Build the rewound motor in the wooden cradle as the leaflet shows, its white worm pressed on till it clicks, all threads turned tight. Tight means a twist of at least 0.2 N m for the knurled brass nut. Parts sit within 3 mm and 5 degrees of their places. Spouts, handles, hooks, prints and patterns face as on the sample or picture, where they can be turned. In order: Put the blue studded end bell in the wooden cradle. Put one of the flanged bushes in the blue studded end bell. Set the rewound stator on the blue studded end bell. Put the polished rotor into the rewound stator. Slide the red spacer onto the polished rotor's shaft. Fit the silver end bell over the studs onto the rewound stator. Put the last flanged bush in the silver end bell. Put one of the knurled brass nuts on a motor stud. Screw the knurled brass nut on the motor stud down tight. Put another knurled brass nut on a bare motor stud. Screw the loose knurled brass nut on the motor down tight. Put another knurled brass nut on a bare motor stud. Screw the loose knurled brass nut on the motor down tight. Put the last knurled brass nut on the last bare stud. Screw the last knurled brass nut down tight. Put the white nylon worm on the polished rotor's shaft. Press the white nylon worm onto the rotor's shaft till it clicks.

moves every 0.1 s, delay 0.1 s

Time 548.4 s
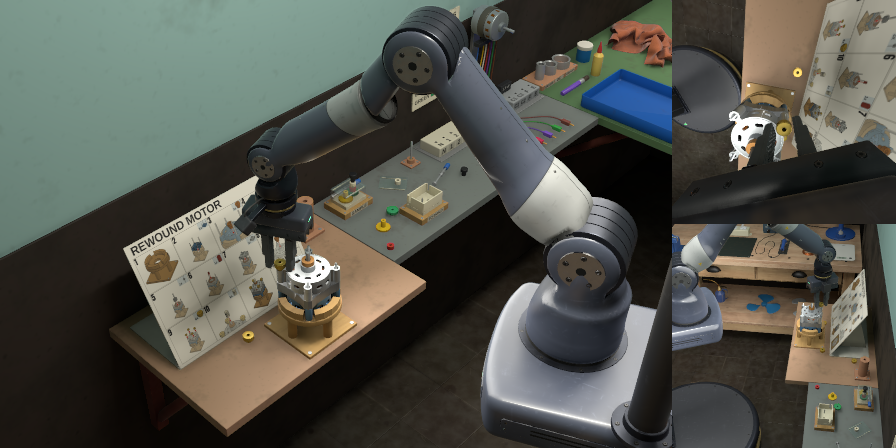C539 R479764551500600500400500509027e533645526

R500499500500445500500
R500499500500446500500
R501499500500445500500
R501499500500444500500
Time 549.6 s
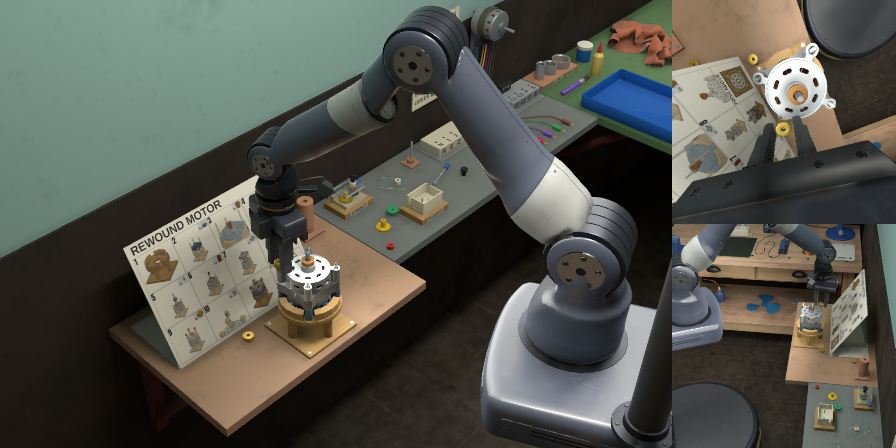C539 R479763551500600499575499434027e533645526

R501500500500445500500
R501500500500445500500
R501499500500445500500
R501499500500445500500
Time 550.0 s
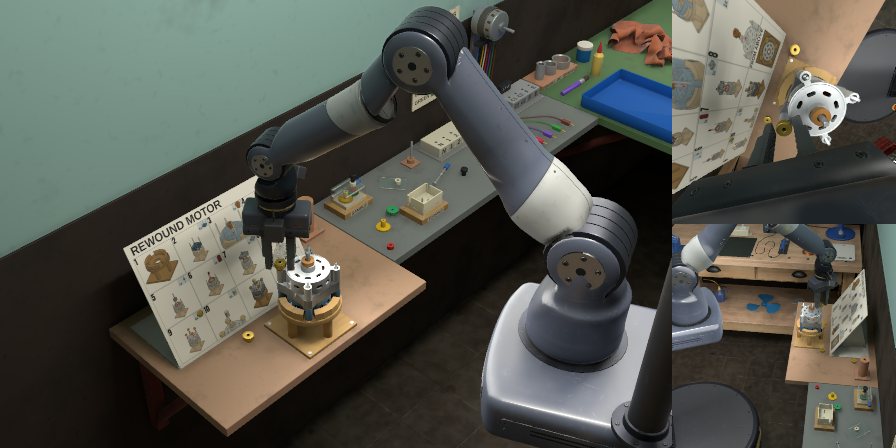C539 R479764551501600499600499501027e533646526

R501499500500445501500
R501500500500449501500
R501499500500468500500
R501499500500489500500
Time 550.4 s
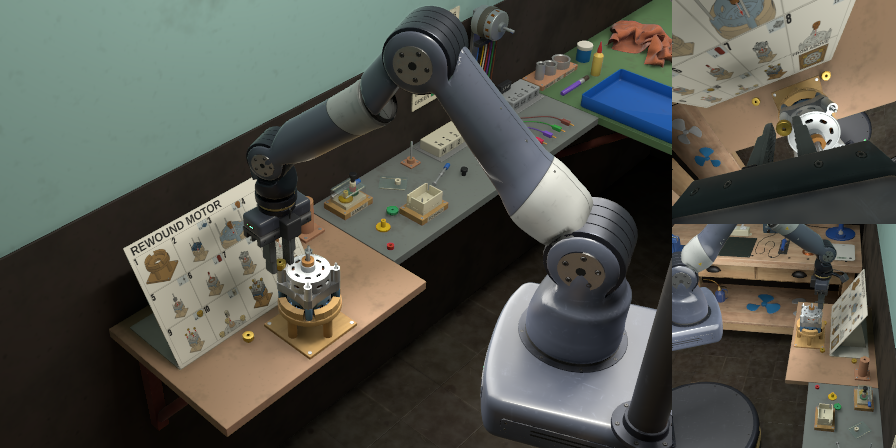C539 R479764551501600499564500577027e533646526

R501499500500498500500
R501500500500500500483
hold
hold
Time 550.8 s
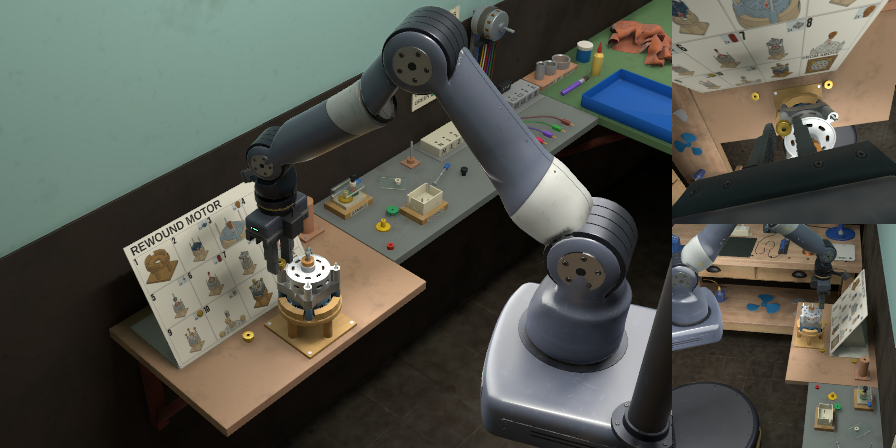C539 R479764551501600499560500580021e533646526

hold
hold
hold
R501499500500523500500
R501499500500547500500
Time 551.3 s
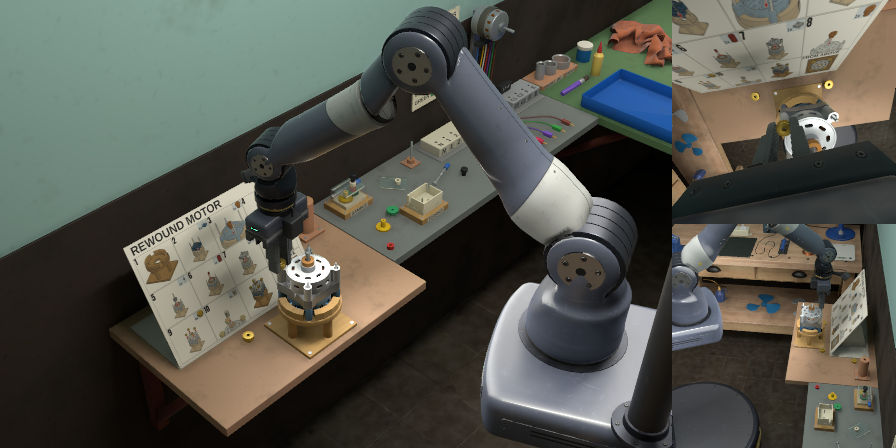C539 R479764551501600499564500577018e533646526

R501499500500554500500
R501499500500554500500
R501499500500555500500
R501499500500555500500
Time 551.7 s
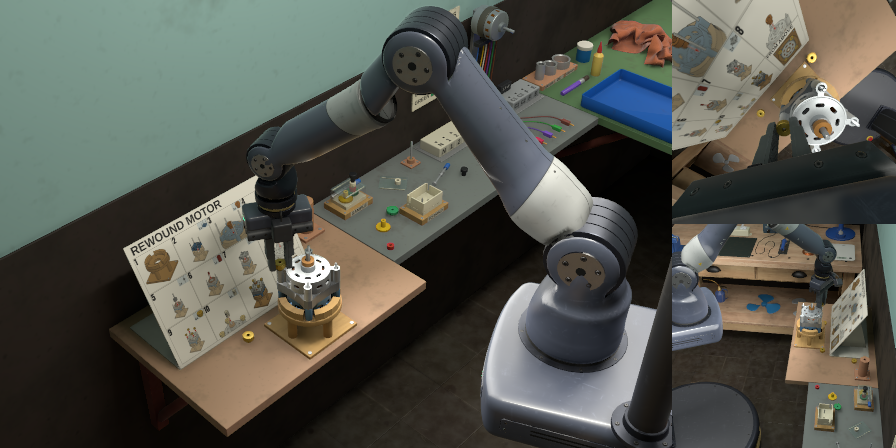C539 R479764551501600499600499506018e533646526

R501499500499555500500
R501499500499555500500
R501499500499555500500
R501499500499556500500
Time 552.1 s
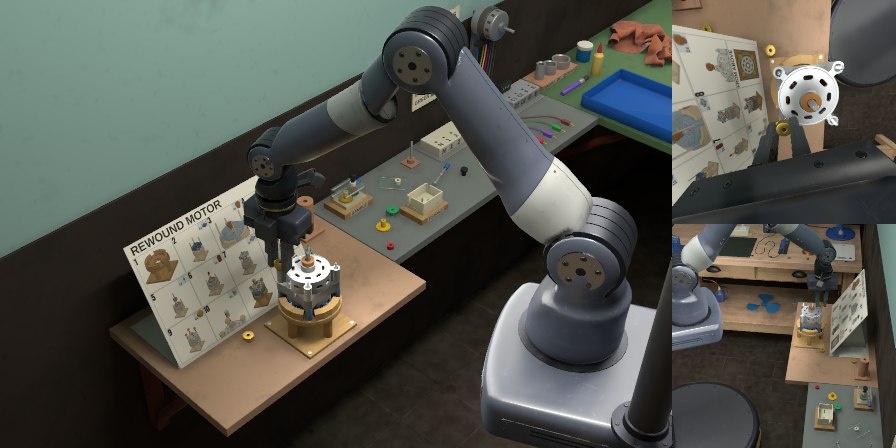C539 R479764551500600499571499430018e533645526

R501499500499555500500
R501499500499555500500
R501499500499554500500
R501499500499555500500
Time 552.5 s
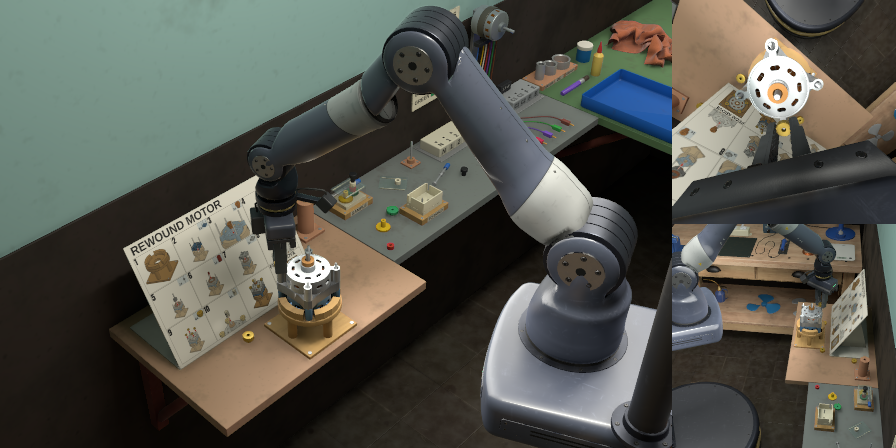C539 R479764551500600500495500400018e533645526

R501499500499555501500
R501499500499556501500
R501499500499556501500
R501499500499554501500
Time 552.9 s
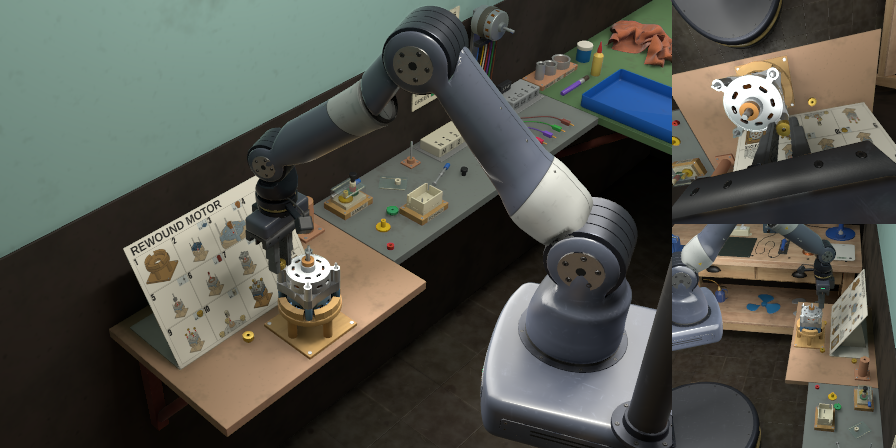C539 R479764551500600500422501437018e533645526

R501499500499555501500
R501499500499555501500
R501499500499555501500
R501499500499555501500
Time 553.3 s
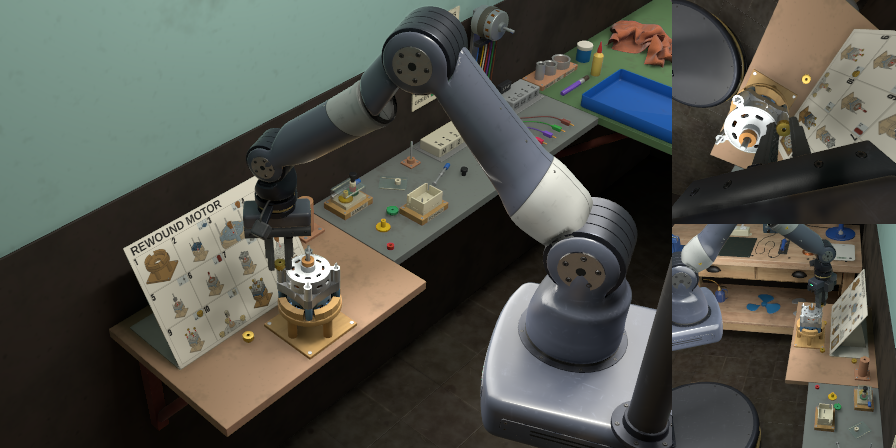C539 R479764551501600501401501515018e533646526

R501499500500555501500
R501499500500555501500
R501499500500555501500
R501499500500555501500
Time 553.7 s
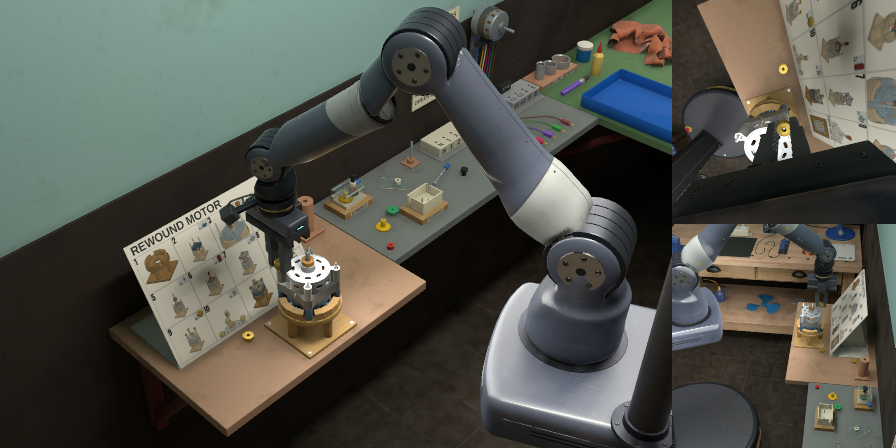C539 R479764551501600500445501584018e533646526

R501499500500554501500
R501499500500551501510
R501499500500532501509
hold
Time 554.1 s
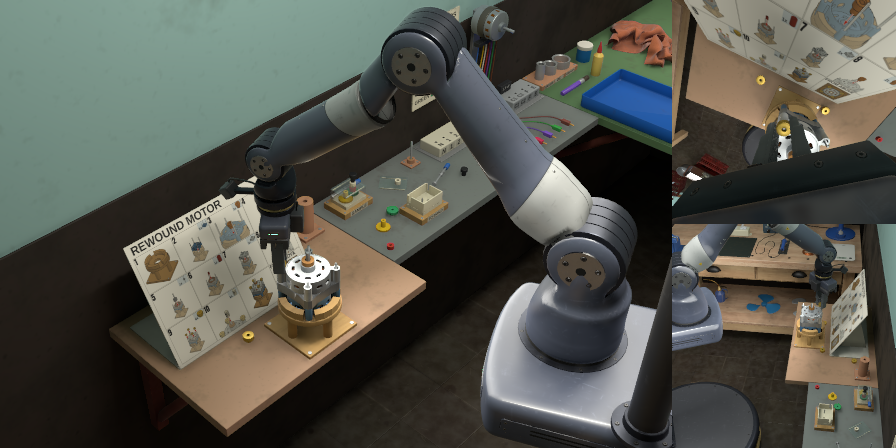C539 R479764551501600500518500598027e533646526

hold
R501499500500500500500
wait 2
R501500500500477500500
R501500500500453500500
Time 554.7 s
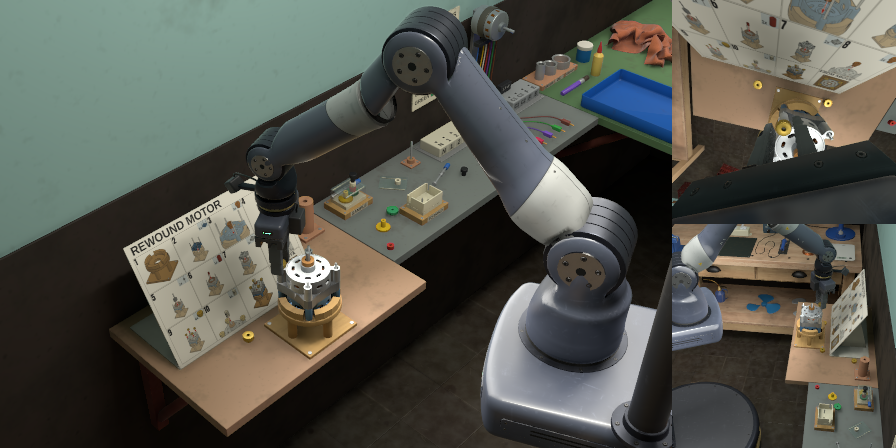C539 R479764551501600500518500598027e533646526

R501499500500446500500
R501499500500445501500
R501499500500445501500
R500499500501445500500
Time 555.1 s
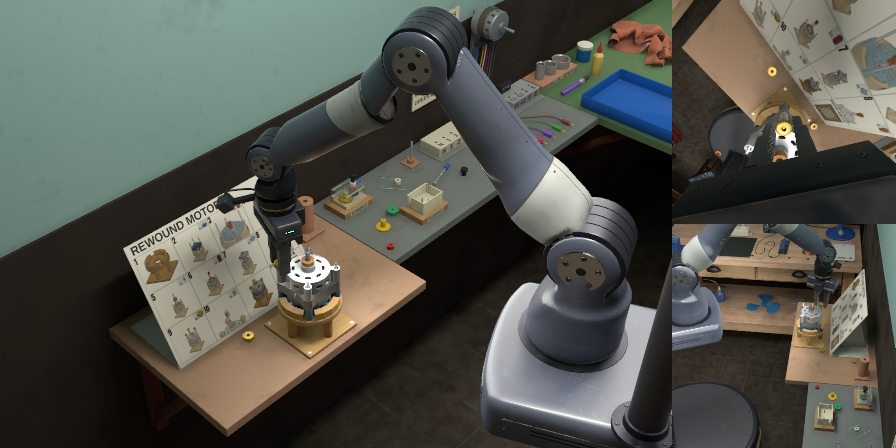C539 R479764551501600500440501580027e533645526

R500499500501445500500
R501499500500445500500
R501499500500445500500
R501499500500444500500
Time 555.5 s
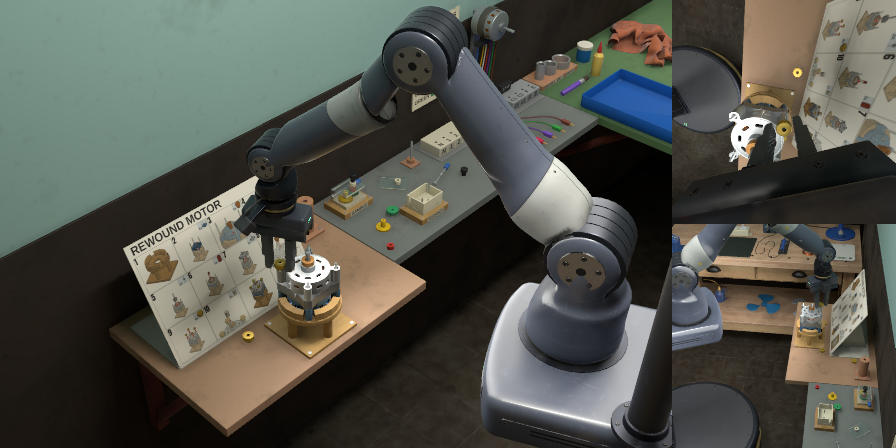C539 R479764551500600500400500510027e533645526

R501500500500445500500
R501500500500446500500
R501499500500445500500
R501499500500446500500
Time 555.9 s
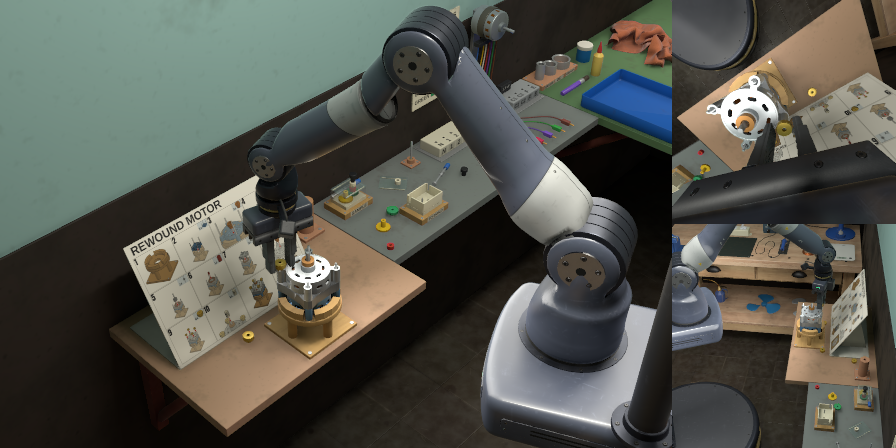C539 R479764551500600500420500440027e533645526

R500499500500445501500
R500499500500445501500
R501499500501444500500
R501499500501445500500
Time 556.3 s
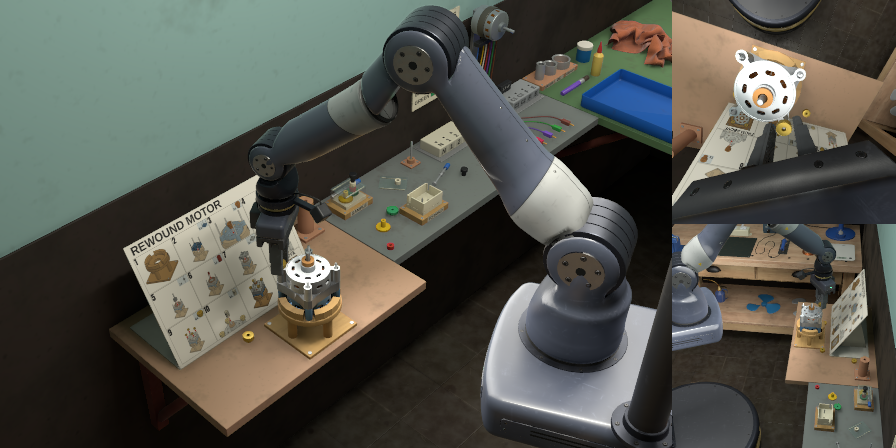C539 R479764551500600499501499400027e533645526

R501500499500445500500
R501500500500445500500
R501499500501445500500
R501499500501445500500
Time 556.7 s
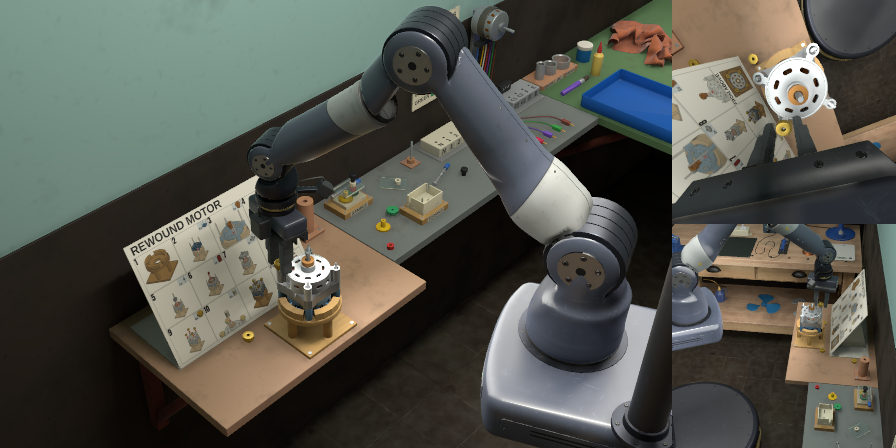C539 R479764551500600499568499426027e533646526

R501499500500445500500
R501500500500445500500
R501500500500446501500
R501499499500445500500
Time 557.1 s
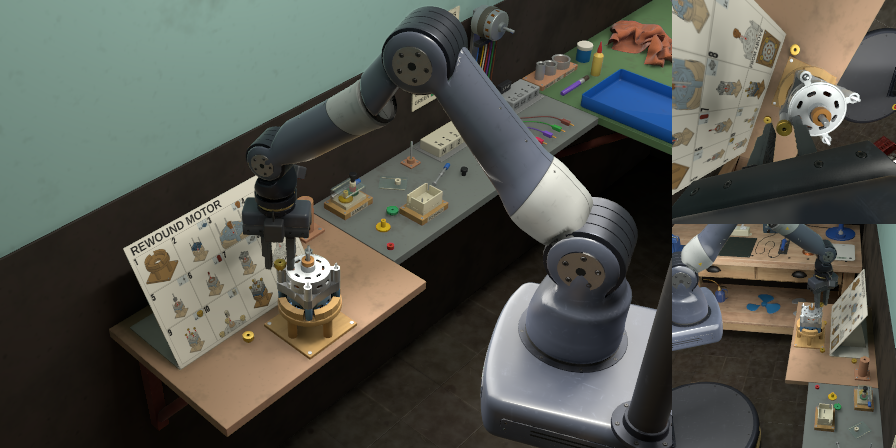C539 R479764551501600499600499501027e533646526

R501499500500444500500
R501499500500449500500
R501499500500468501500
R501499500500489501500
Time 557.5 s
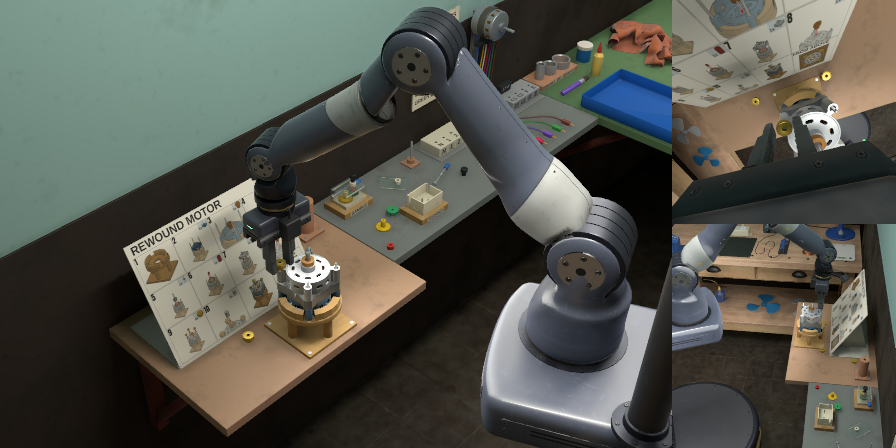C539 R479764551501600499564500577027e533646526

hold
R501500500500501500482
hold
R501499500500500500500
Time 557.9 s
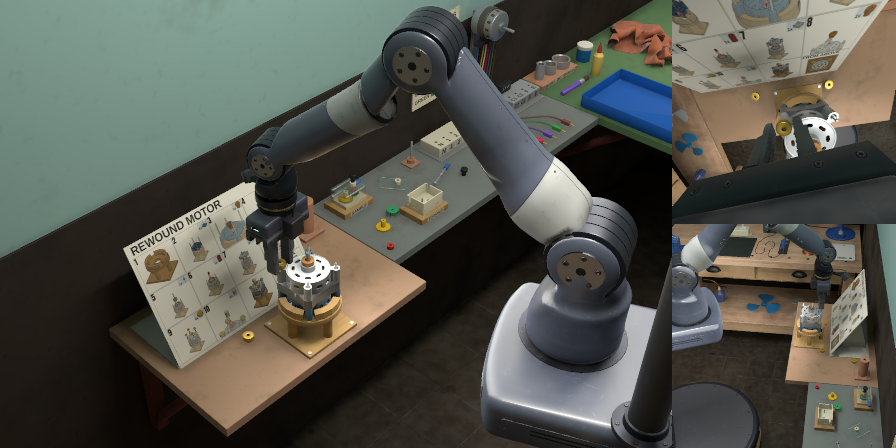C539 R479764551501600499561500580020e533646526

hold
hold
hold
R501499500500523500500
R501499500500547500500
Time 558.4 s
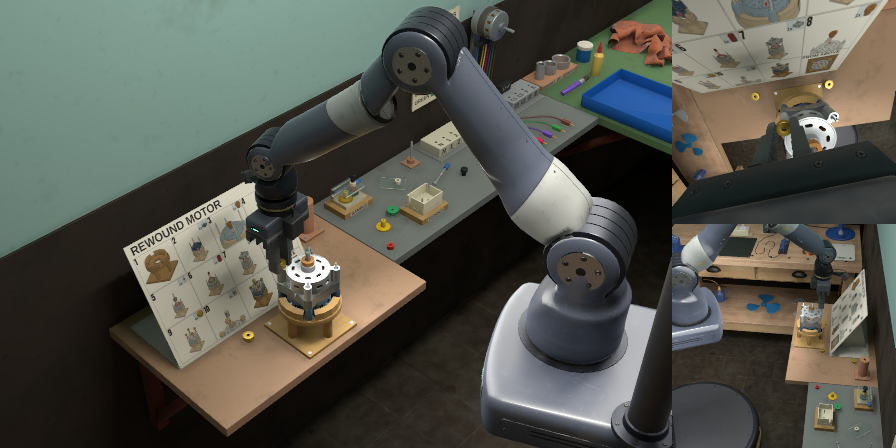C539 R479764551501600499564500577019e533646526

R501499500500555500500
R501499500500554500500
R501499500500555500500
R501499500499555500500
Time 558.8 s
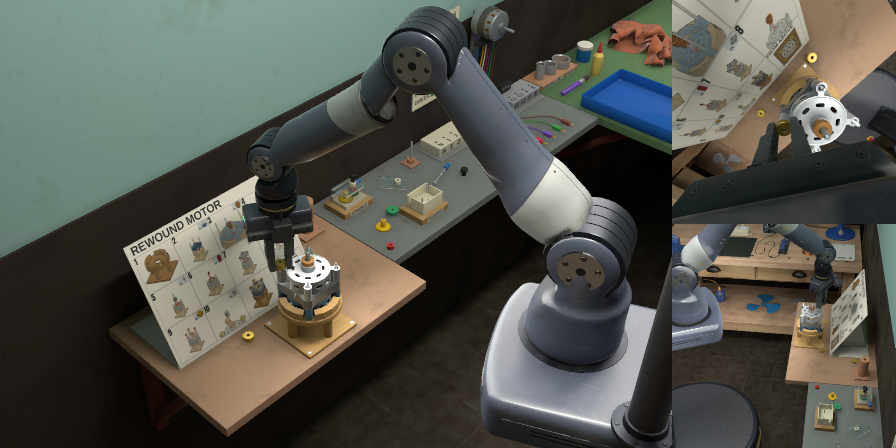C539 R479764551500600499600500506019e533646526

R501499500499555500500
R501499500499555500500
R501499500499555500500
R501499500499556500500
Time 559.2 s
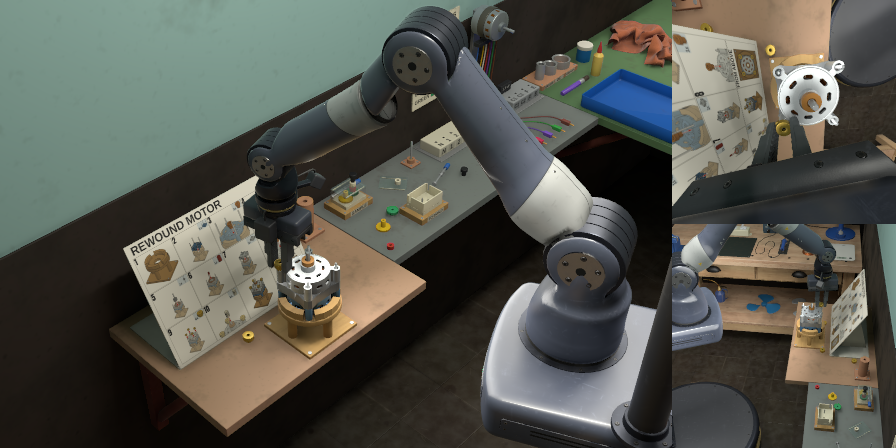C539 R479764551500600500578500438019e533646526

R501499500499556500500
R501499500499554500500
R501499500499554501500
R501499500499555501500
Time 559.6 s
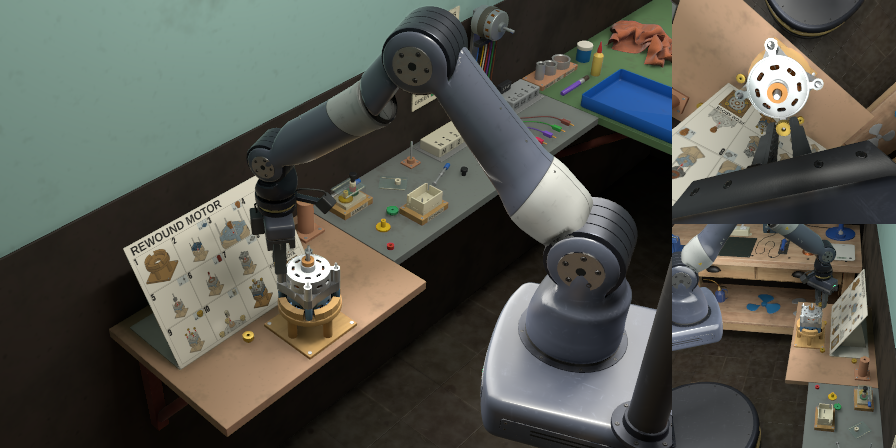C539 R479764551500600500496500400019e533645526

R501499500499555501500
R501499500499555501500
R501499500499555501500
R501499500499555501500
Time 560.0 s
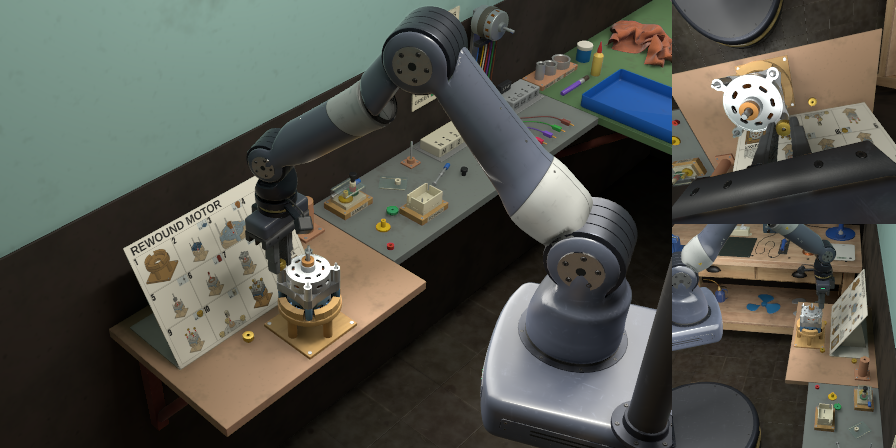C539 R479764551501600501423501436019e533646526

R501499500499556501500
R501499500499556501500
R501499500499554501500
R501499500500555501500
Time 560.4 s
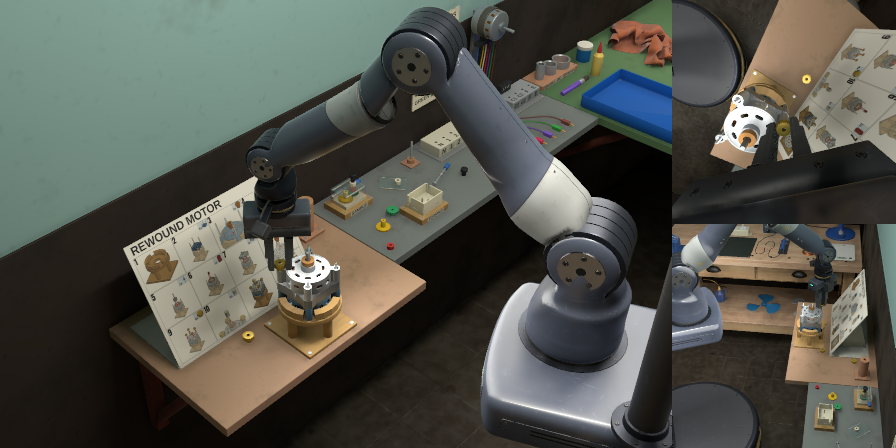C539 R479764551501600501400501505019e533646526

R501499500500556501500
R501499500500556501500
R501499500500556501500
R501499499500555501500
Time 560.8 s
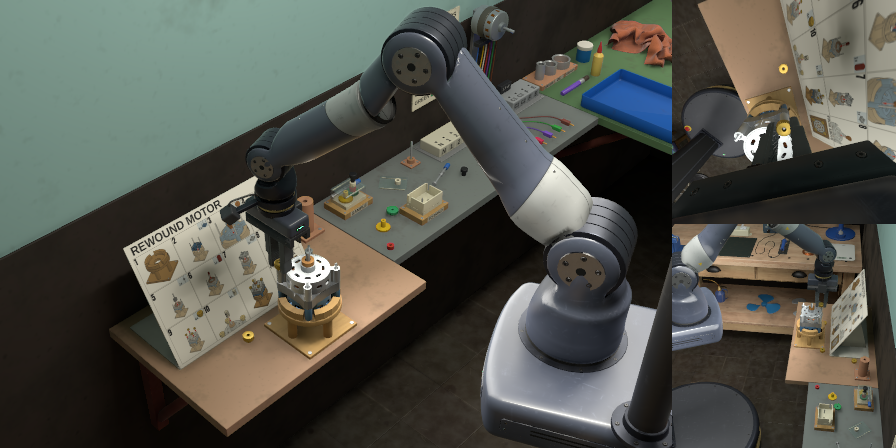C539 R479764551501600500444501583019e533646526

R501499499500557500500
R501499499499553500510
R502499498499534500509
R502499499500512500500
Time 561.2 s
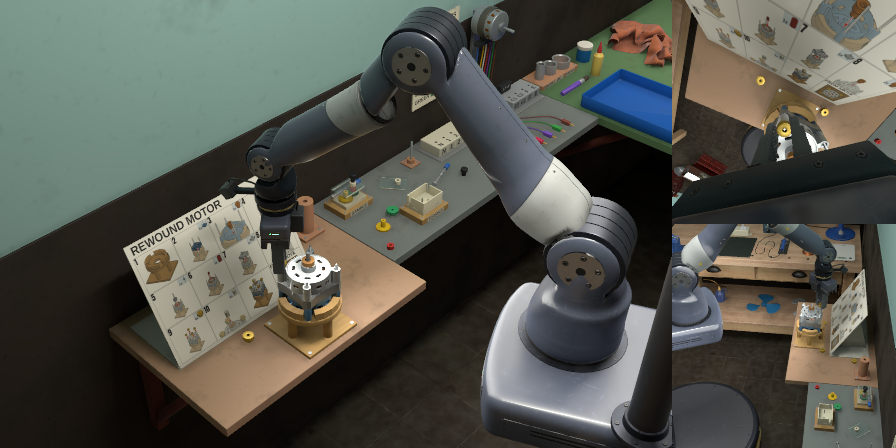C539 R479764551501600499518501598028e533646526

hold
hold
hold
R500499500500478500500
R500499500500456500500
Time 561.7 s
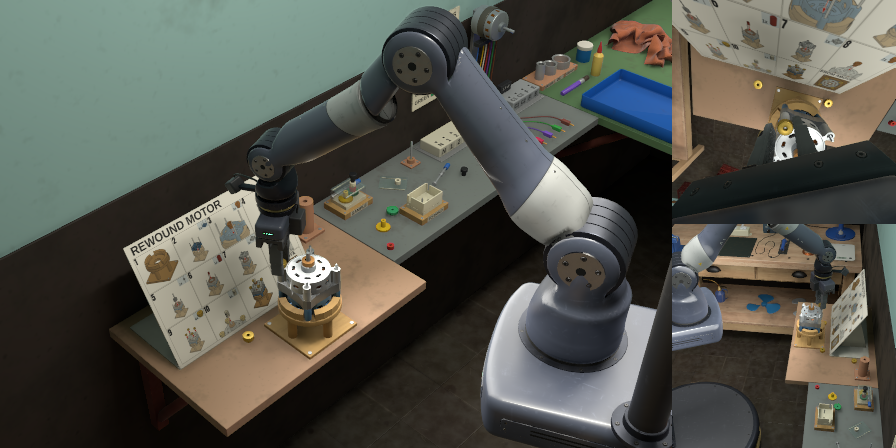C539 R479764551501600500518500598027e533646526

R501500500500450500500
R501500500501449500500
R501499500501448500500
R501499500500449500500
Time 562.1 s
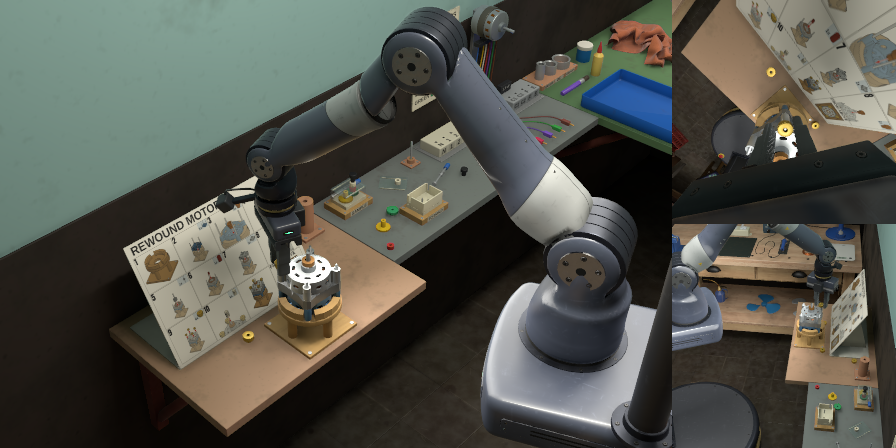C539 R479764551501600500444500583027e533646526

R501499500500449500500
R501499500500448500500
R501499500500449500500
R501500500500449500500
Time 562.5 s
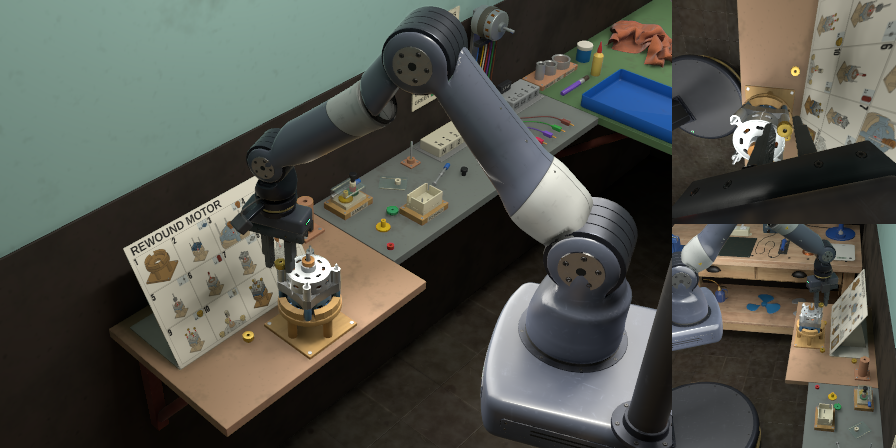C539 R479764551501600500402501520027e533645526

R501500500500448500500
R501499500500448500500
R500499500500449500500
R500499500500449500500
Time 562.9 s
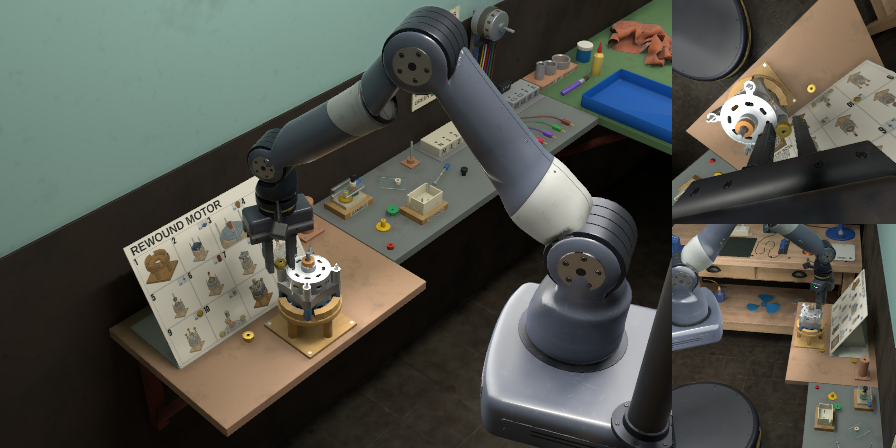C539 R479764551500600500417500444027e533645526

R501499500500448500500
R501499500500448501500
R501499500500449501500
R501499500500449500500
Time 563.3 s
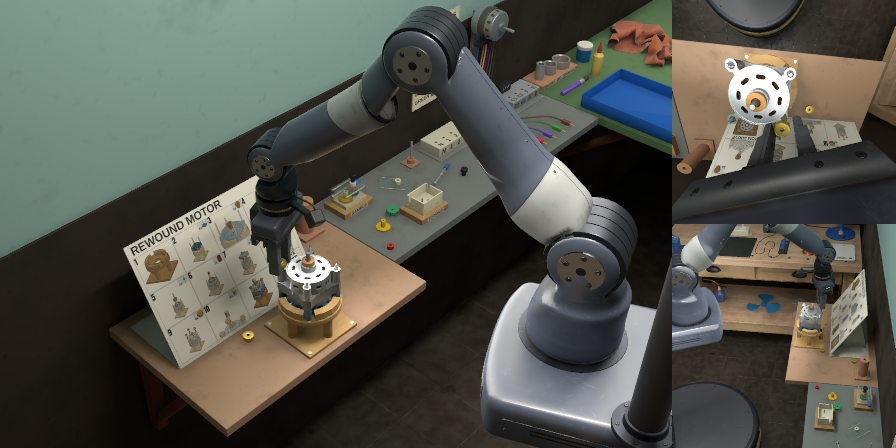C539 R479764551499600499480499402027e533645526

R501500500501448500500
R501500500501452500500
R501499500500470500500
R501499500500489500500
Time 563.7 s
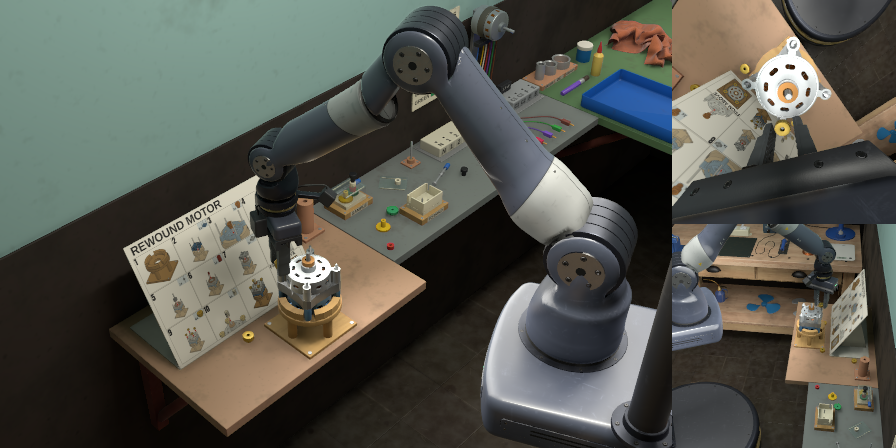C539 R479764551500600499550499413027e533646526

hold
R501499500500500500482
hold
hold
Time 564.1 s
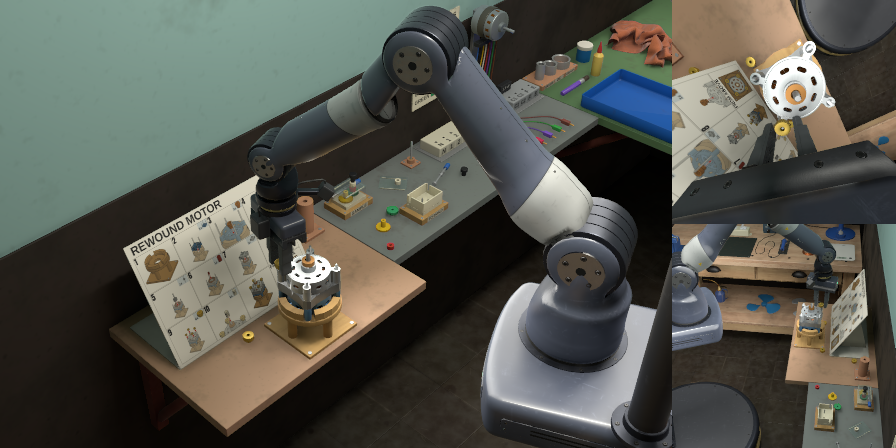C539 R479764551500600499553499415022e533646526

hold
hold
hold
R501500499500522500500
R501500499500544500500
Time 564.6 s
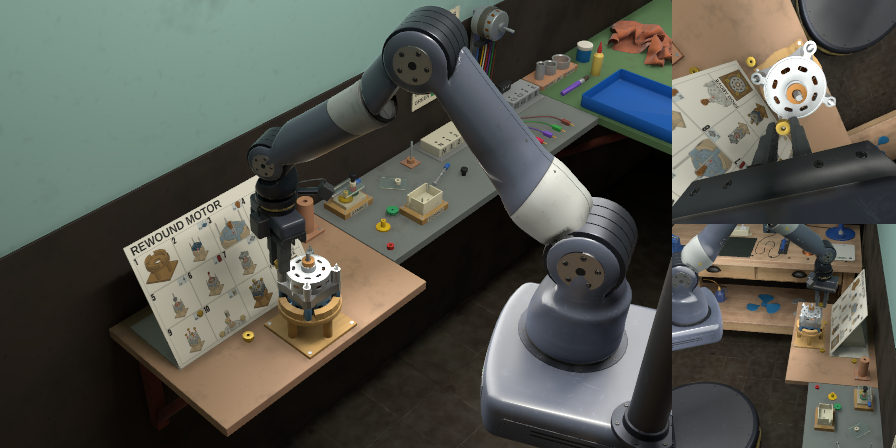C539 R479764551500600499550500413019e533646526

R502500499499553500500
R503500498499554500500
R503500498499554500500
R502500497499554500500
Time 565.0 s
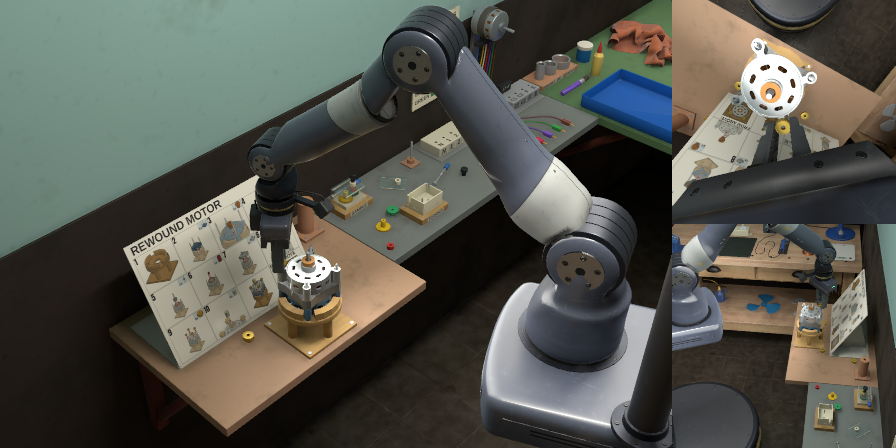C539 R478764552499600501478500403018e533645526

R502500497498549500500
R502500497498542500500
R501500497499534500500
R500500497499526500500
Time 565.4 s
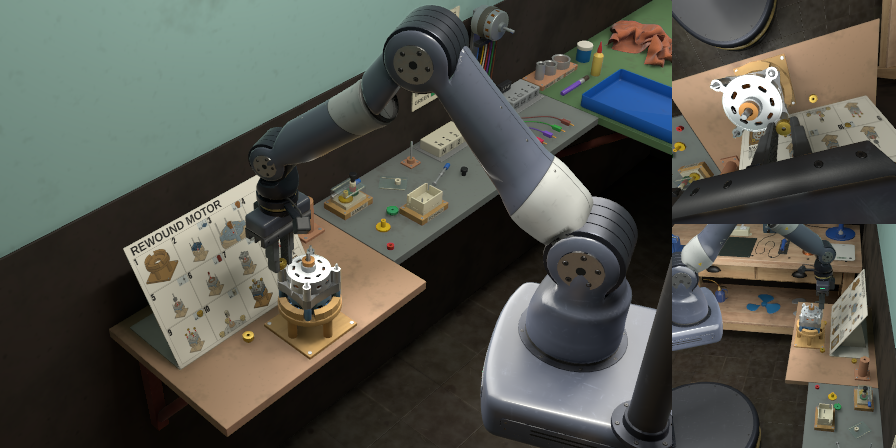C539 R479764552500600501424500435020e533645526

R500500497499516500500
hold
hold
R500500498499518500500
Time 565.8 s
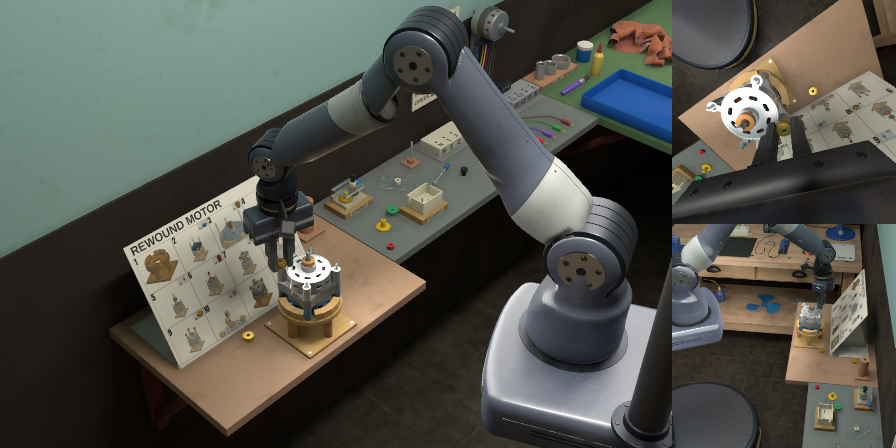C539 R479764552500600501414501449019e533645526

R500500498499532500500
R500500498499529501500
R499500499500521501500
R499500499500513500500
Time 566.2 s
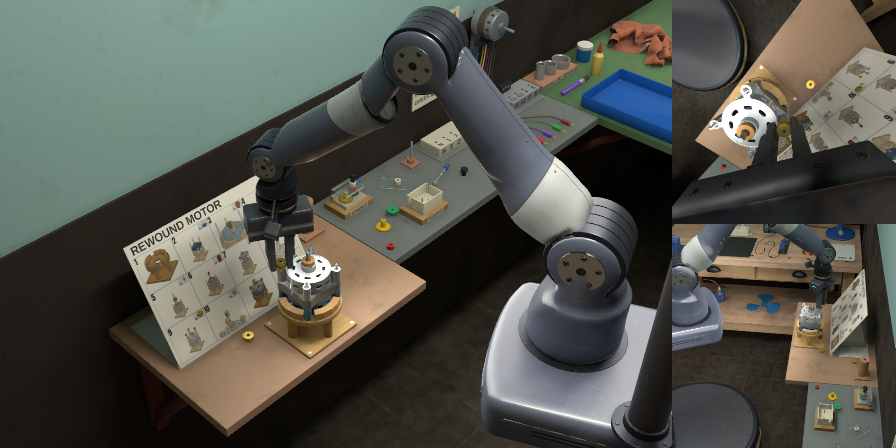C539 R479764551500600500402500480019e533645526

R500500499500508500511
hold
R500499499499504501500
R500499500
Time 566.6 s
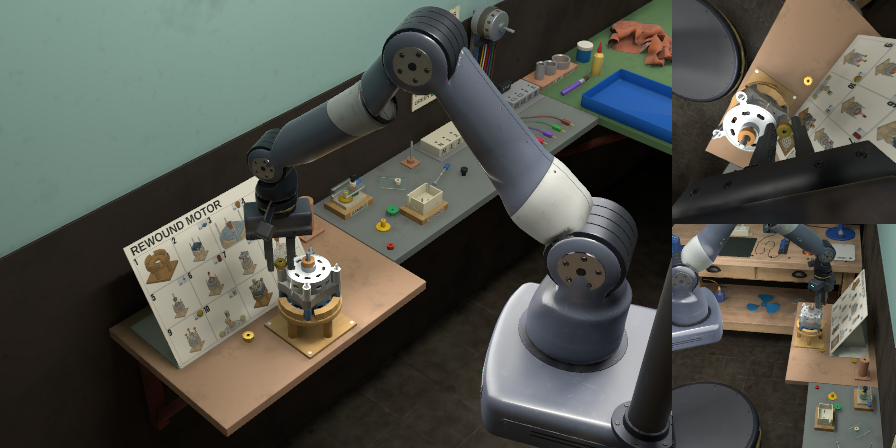C539 R479764551501600501401501489030e533646526

hold
hold
R501491500
R501483500500499500500
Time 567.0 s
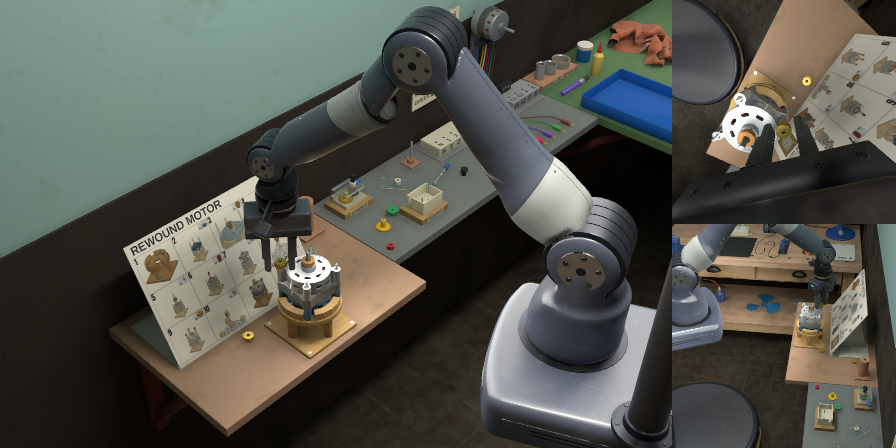C539 R479764551500600500400500490030e533646526

R501478500500496500500
R500476500500492500500
R498474499500487500500
R496476497500483500500
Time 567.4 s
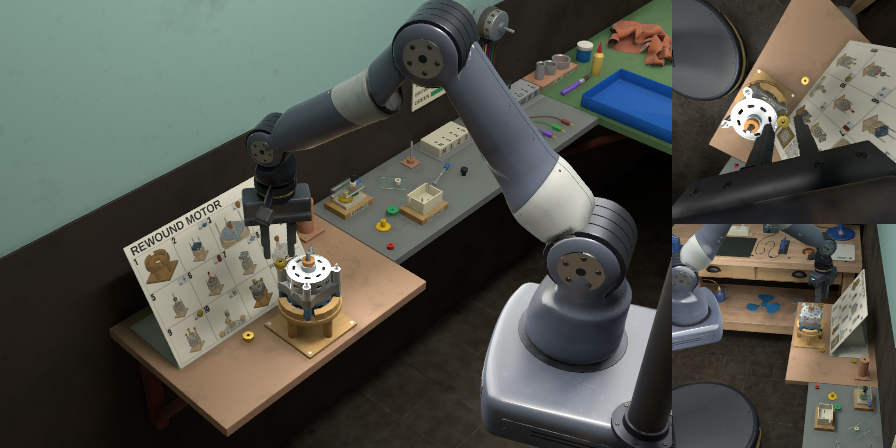C539 R478754551500600500402500482030e538641523

R493484495500481500500
R491495494500481500503
R488506493500481500500
R485516491500482500500
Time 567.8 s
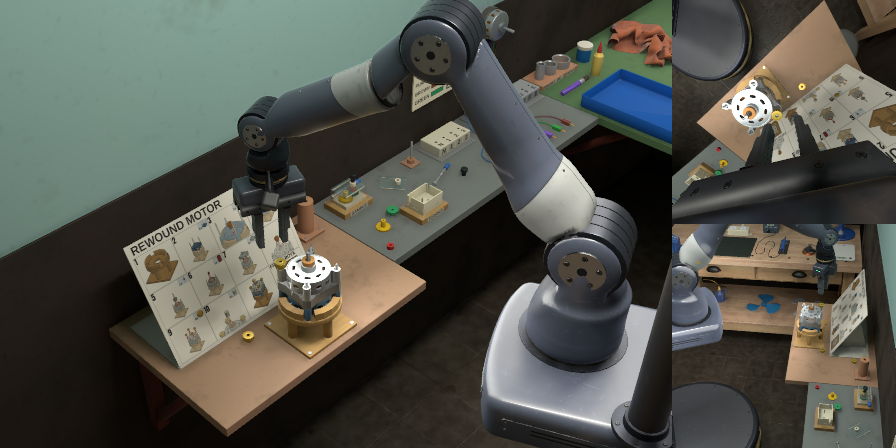C539 R474749549500600500411500454033e536641522

R483526490500482500500
R481533489500482500500
R481538489500482500500
R483539490500481501500
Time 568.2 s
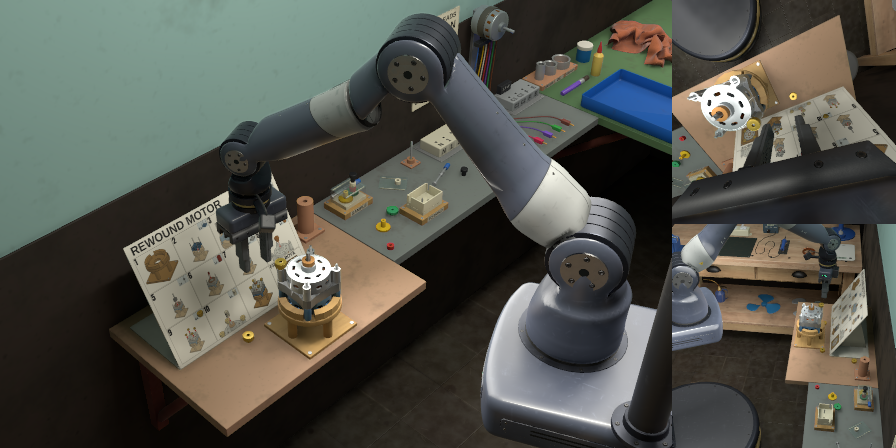C539 R466761544501600500427500432033e526651522

R486541491500481501500
R491541494500482501500
R498541498500482500500
R503537501501483500500
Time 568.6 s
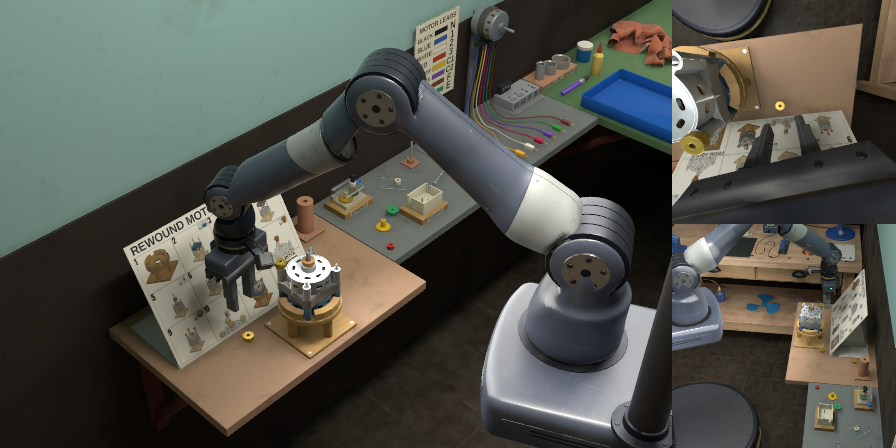C539 R461780541500600499449500414033e517663523

R506529503501487501500
R507519503500492501500
R505510502500496500500
R503503501500498500500
